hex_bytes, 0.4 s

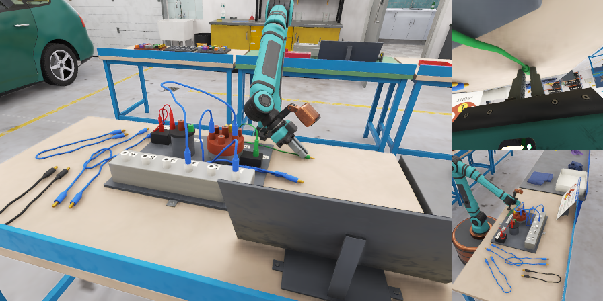R 267 479 806, 69 64 -34, 45 0 90, 11. Base. Camera 485, 0 50 87, 100 0 0

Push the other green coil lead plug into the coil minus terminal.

85C80254A78A86678EFF3800800800
